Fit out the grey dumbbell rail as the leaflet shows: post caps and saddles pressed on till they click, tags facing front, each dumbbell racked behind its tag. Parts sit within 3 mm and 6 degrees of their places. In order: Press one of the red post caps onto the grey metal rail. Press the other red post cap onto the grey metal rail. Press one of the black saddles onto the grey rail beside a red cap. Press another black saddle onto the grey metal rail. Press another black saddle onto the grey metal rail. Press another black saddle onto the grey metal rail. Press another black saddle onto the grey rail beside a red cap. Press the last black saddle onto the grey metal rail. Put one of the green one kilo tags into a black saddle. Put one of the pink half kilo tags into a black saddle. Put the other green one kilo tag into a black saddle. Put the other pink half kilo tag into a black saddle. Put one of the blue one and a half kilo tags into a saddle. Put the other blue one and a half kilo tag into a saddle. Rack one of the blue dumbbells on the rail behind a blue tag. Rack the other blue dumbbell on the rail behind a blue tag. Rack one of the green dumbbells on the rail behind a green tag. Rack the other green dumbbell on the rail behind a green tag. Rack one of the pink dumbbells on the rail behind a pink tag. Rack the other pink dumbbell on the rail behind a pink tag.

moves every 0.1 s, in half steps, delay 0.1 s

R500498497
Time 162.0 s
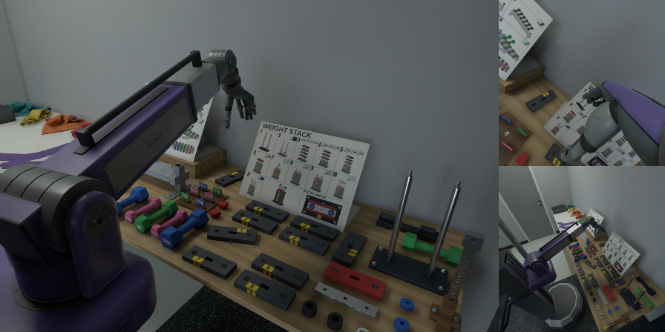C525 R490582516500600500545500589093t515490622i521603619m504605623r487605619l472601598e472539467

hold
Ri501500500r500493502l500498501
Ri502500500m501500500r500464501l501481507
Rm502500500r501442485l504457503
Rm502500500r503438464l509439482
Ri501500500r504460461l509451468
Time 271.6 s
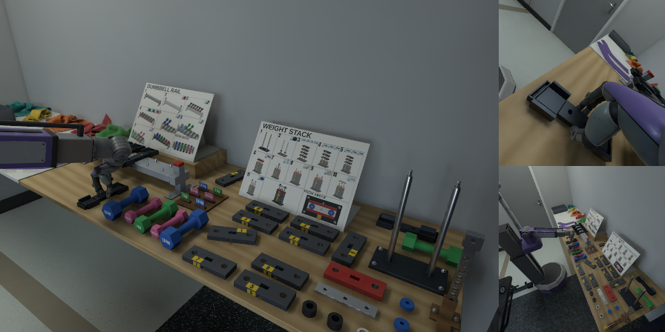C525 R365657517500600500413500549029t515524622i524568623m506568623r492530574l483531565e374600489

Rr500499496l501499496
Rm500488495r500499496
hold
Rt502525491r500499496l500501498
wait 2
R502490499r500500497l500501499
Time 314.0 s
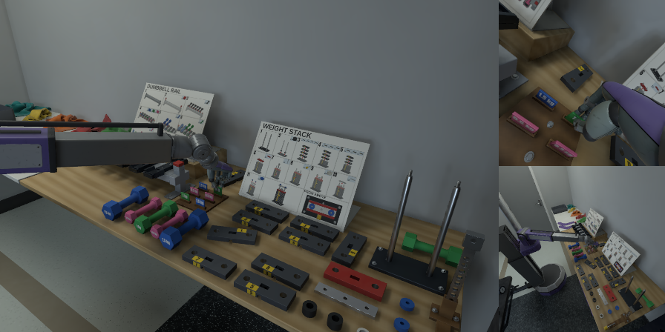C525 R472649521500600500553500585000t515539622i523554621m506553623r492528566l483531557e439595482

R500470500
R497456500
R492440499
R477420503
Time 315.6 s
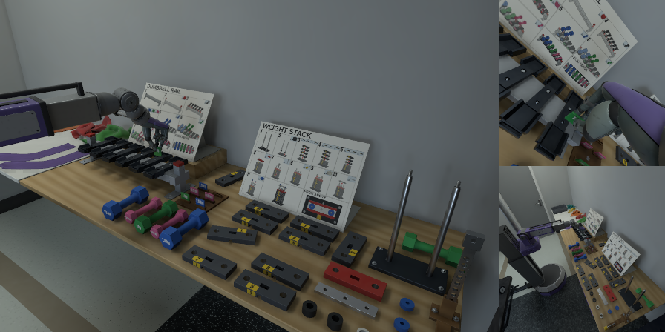C525 R411616534506600497553500585000t515539622i523554621m506553623r492528565l483531557e383566491

R372514527499500498500
R374526525499500498500
R380534523499500498500
R397538522499500498500
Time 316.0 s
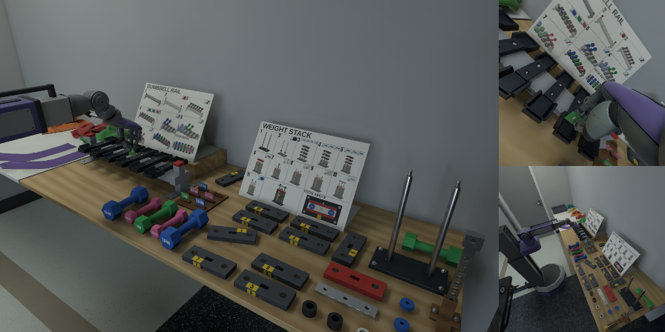C525 R385620539508600496553499585000t515539622i523554621m506553623r492528565l483531557e359569494

R419534517
R445526511498498501500t500511496r499501498l501500500
R467516504498498501500
R486508501
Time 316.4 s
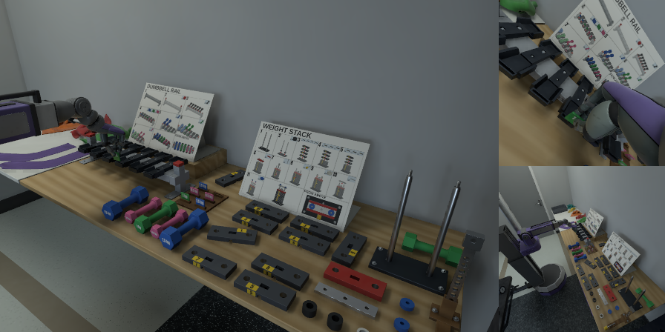C525 R370626543509599495553500585000t515539622i523554621m506553623r492528564l483531557e344575497

hold
hold
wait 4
R503498497
hold
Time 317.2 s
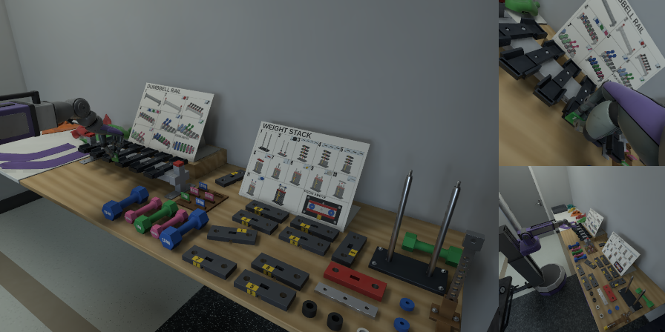C525 R369627543509599495553500585000t514539622i523554621m506553623r492528564l483531556e343575497

hold
hold
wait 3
R507500505499502498500
R512500511
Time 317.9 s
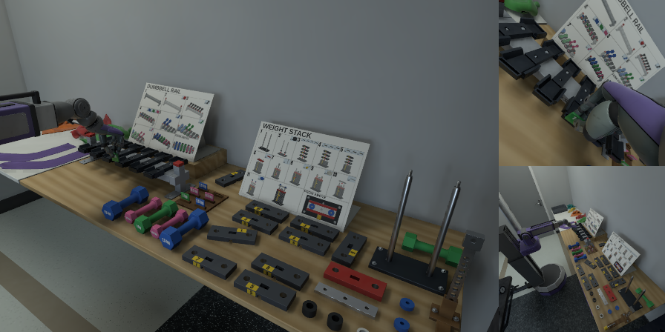C525 R369627543509599495553500585000t514539622i523554621m506553623r492528564l483531556e343575497

R510502510
R505502503
R503504500
R503504500
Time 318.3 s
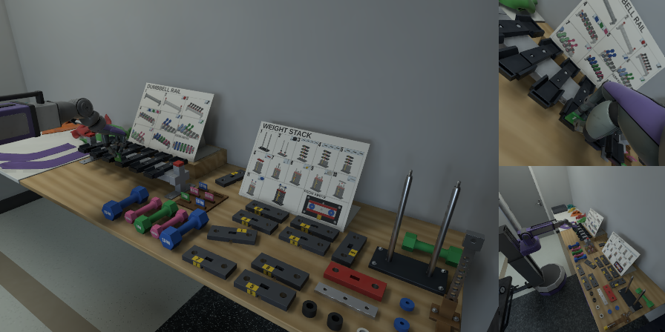C525 R371628545509599494553500585000t514539622i523554621m506553623r492528564l483531556e344576500

R504504499
R504504499
R504504499
R503504500
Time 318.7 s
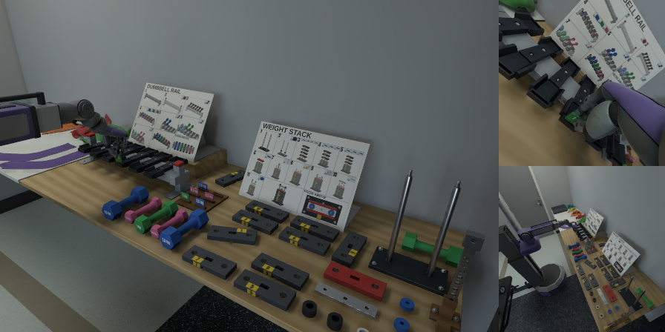C525 R372629545509599494553500585000t514539622i523554621m506553623r492528564l483531556e345577500

R500502500501500502500
R496502498501500504500
R497506497504500507500
R503510495506500511500
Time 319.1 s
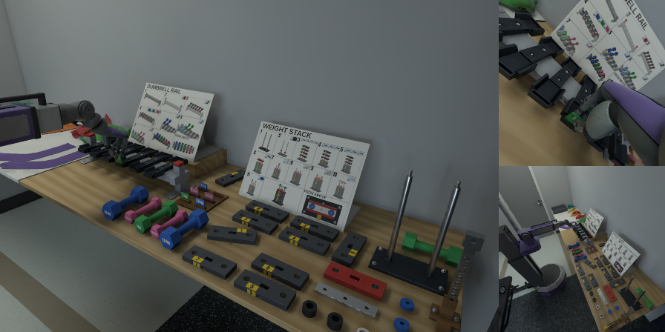C525 R371630545507600494553501585000t514539622i523554621m506554623r492528564l483531556e345578500

R506510495509500511500
R506510495508500509500
hold
hold
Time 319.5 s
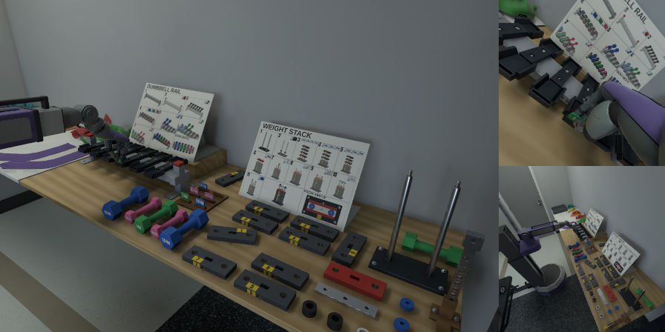C525 R372632545501600499553500585000t514539622i523553621m506554623r492528564l483531556e348580498

hold
hold
Rt502512495l500500501
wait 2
R500500497t501506498i499498499m500497499r500500499l501500500
R500502497t499500500i500499500m500499500r501500500
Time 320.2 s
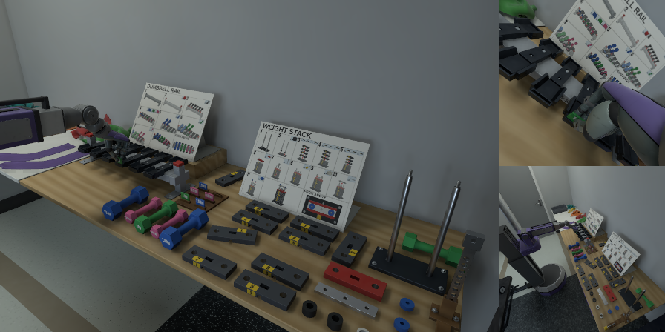C525 R372632545501600499553500585000t514539622i523554621m506554623r492529564l483531557e349580497

Rt500499500i500501500m500501500r501500500
Rt500499500r499500500
Rt500499500i500501501m500501500r499500500
Ri500502501m500502500
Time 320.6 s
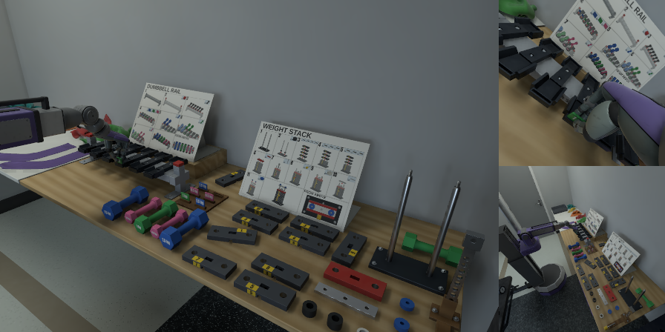C525 R372633545501600499553500585003t514537622i523555621m506555623r493528564l483531556e349580497

Rt500495500i500505502m500505500l500500501
Rt500493500i500509502m500509500r500501505l499501505
Rt501495500r500501506l500499507
Rl500500507
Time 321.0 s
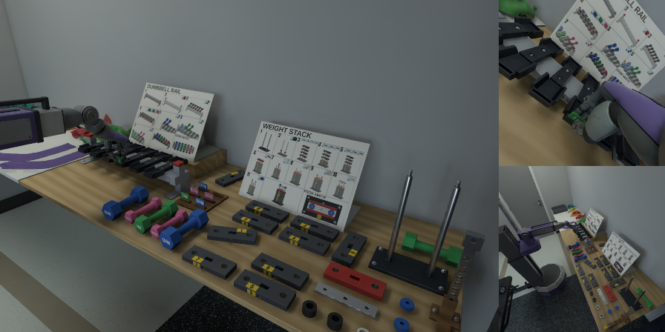C525 R372633545501600499553500585011t514533622i523560622m506560623r492529566l483531557e349580497

Rr499502508l500501509
R502490499
R503478497r499502505l500501506
R516458492
